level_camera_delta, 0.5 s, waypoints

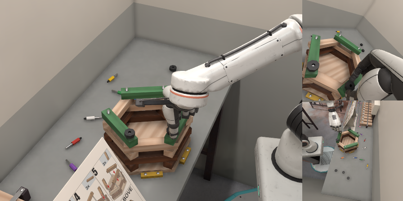R 62 788 787, -1 100 -1, -2 1 100, 9, tips 18 45 176, 24 89 178, 9 61 94, -13 57 84, -30 58 76. Base. Camera 969, 0 65 76, 100 0 0

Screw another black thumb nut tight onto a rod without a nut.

R500500500500575498491t510529490i503472490m500502495r499502496l500501497 B500500500
